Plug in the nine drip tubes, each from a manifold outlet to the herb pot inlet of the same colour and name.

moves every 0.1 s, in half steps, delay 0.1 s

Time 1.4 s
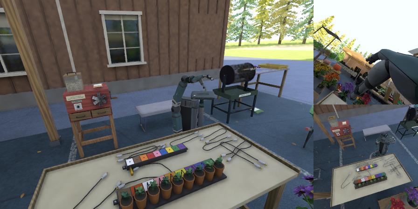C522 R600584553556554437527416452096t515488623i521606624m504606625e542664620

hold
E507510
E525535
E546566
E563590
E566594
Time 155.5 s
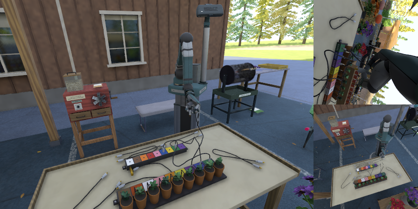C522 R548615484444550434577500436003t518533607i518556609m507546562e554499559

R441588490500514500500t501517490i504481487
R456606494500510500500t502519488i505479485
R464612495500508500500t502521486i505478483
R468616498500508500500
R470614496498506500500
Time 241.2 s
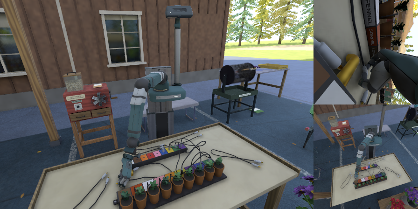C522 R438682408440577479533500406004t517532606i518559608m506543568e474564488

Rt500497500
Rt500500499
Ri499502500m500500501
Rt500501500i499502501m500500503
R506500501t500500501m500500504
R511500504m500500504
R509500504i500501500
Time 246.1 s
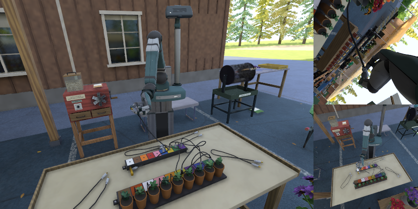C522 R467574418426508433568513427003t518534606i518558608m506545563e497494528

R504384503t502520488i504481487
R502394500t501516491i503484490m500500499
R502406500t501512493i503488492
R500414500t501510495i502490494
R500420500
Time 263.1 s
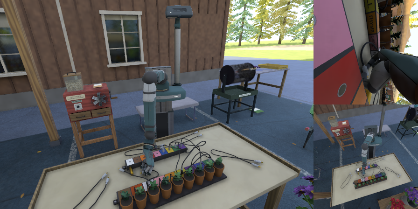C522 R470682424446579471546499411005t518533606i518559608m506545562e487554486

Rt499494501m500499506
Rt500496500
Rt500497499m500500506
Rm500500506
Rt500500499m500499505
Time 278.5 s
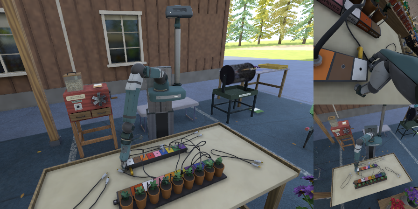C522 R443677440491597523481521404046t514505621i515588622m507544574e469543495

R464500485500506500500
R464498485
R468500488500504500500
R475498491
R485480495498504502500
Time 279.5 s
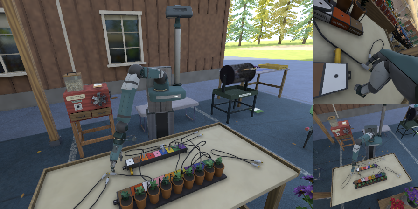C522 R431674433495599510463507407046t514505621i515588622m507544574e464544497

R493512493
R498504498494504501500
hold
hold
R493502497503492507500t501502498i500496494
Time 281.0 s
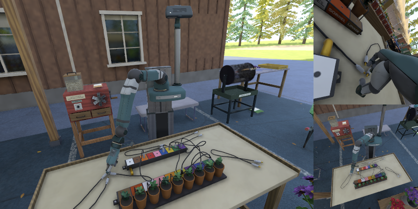C522 R424677428479598504475498403028t515517607i516575607m506544575e462551496

R504504491502496502500t502513499i501488501
R509508485502494502500
R509512485502494502500i501488500
R506514489502494502500i501494500
R503518494t501504500i501495500
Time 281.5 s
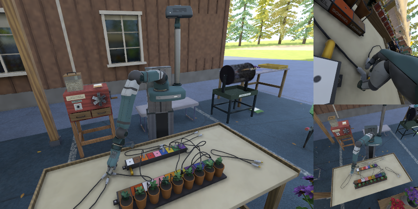C522 R425679426477597504479499402008t517529607i518562608m506544575e463553495

R502522498t500505500
R502518498t500499500i500497499
R502512500t500499499i501496498m500500498
Rt500501498i501492497m500500497
R500502500t500504498m500500497
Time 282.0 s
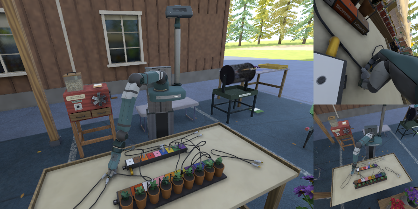C522 R426683425476597504480499402004t518531606i519557607m506544574e463557494

R500502500m500500497
R500502500500498502500i501494497m500500497
R498504502502486513500m500500497
R497504504501470529500m500500497
R497504507499454549500m500500497
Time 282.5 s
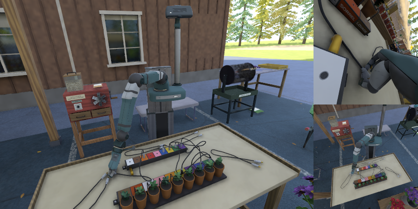C522 R425683425470595502487498401002t518533606i518557608m507544569e463557494

R496504511498446565500t500502498i501494497m500500497
R495504513495452566500m500500497
R496504511493466556500m500500497
R497504507494482533500m500501498
hold
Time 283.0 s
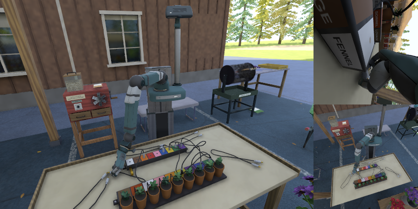C522 R423682427432570480526498403002t518533606i518557608m507544564e464561493

Ri501492496m500501499
hold
R500502502
R504496499502498500500
R512488492
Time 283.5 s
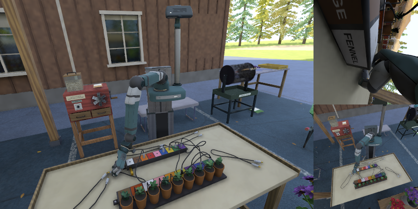C522 R423682427430568479527498404003t518533606i518557608m507545563e464562493

R519492487500496500500
R523504486500496500500
R516510491500496500500
R507506495
hold
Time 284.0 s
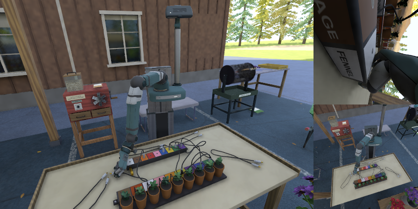C522 R427682424431568477530498405003t518533606i518557608m507545563e466561492

hold
Rt499502499i501494497
R500502500t500501500i501497499
Rt500499500i500501500
Rt500497500i499503500
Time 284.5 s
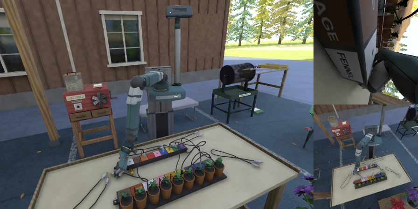C522 R427682424431569477530498405003t518533607i518557609m507545563e467561492

Rt500495500i499505499
R498502502t500493501i499508499m500499504
Rt500496500i500505499m500499509
Rt500504501i501495500m500499511
R500500500t500504500i500495500
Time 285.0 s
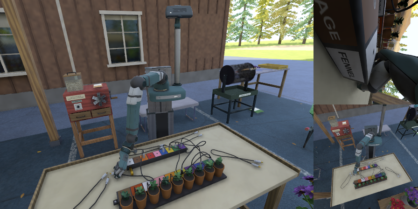C522 R427682424431568477530498405012t517527606i518565608m507544569e467562492

Rt500504500i500495500
Rt501501500i500499500
Rt501501499i501498499m500500499
Rt501503498i501496498m500500497
Rt501504498i501495497
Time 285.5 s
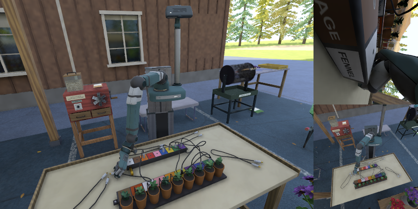C522 R427682424431568477530498405006t518531606i518560608m507543574e467562492

Rm500500497
Rt500502500i500497500m500500497
Rt500501500i500498500m500500497
R500502500m500500497
Rm500500497
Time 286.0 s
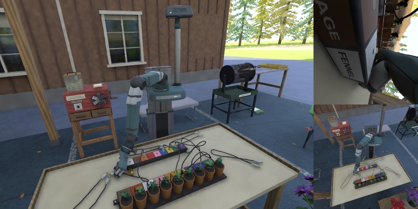C522 R427682424431568477530498405003t518533606i518558608m507544569e467562492

R500504500
Rt500502499i501497499m500501498
Rm500501498
Rt501503498i501496498m500501498
Ri501495498m500500498
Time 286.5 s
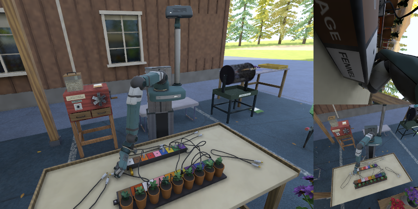C522 R427682424431568477530498405003t517533606i519558608m507545565e467562492

Rt501504498m500500498
Rt501509495i501490494m499500500
Rt502516491i503483490m500500501
R500492500t503520488i504480487m500500501
R500472500t503521487i505479486m500500499
R500454498t502520487i504480487
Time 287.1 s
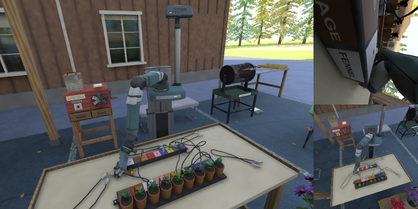C522 R427682424431569477530498405003t517533607i518558608m506545565e467561492

R500448500t501517490i503484490m500501498
R498460502t501513493i502488493m500501498
R498480502t501511494i502490494
hold
hold
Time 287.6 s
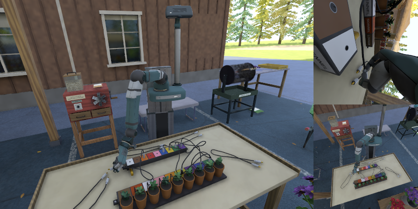C522 R427672424431568477530498405004t517533607i519557608m506546562e467552493

hold
hold
R500486498498502498500
R505468497495504493500
R514444492489510484500
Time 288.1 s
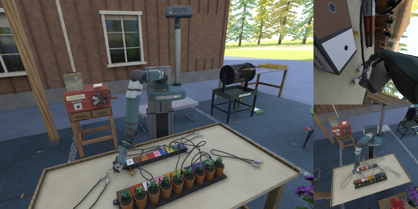C522 R427671424431569477529498404003t517534606i521557608m506546562e467551493

R520430490483518472500
R527422487479524459500
R532420484475530452500
R536424483471532448500
R538428483471532448500
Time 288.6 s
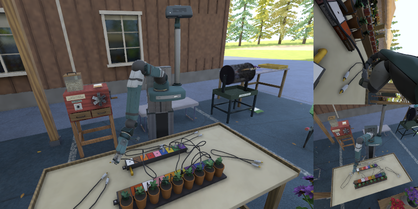C522 R433654421448582476509477403003t517534606i521557608m506546562e471536497

R540438485472530446500t503511494i500488493m500500501
R541446488472530446500t503513493i500486492
R543454490474530446500t503511494i498489493
R543456488474528446500t503510495
R543460490474528444500t503511494
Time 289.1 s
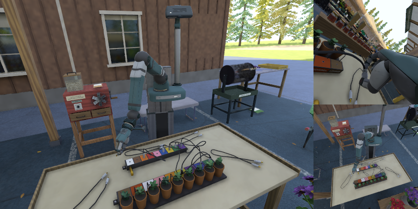C522 R445639417483591463467459415003t517534606i520557609m506546563e476524501

R547464491474528444500
R553470490474526444500i502490494
R563480492475524442500
R571488491475522440500t501513493i503488492
R579498493477518441500t500511495i502490494
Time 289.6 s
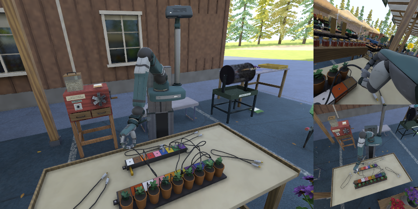C522 R459630414517580443430469436002t519534606i518557608m506546563e481520502

R587504494480514443500t500510495i502491495
R591510495484510448500t500511495i502490494
R594518500489502461500t500510495
R598530507494494476500i502489494
R602538512498486489500i502490494
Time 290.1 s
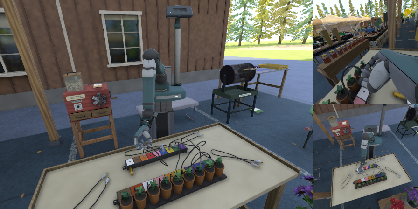C522 R482630412542556429415497448002t519534606i518557608m506546563e490522498

R601548514498482498500
R591562516498484500500
R577574515500486500500
R561584502500488500500
R544588484500492500500
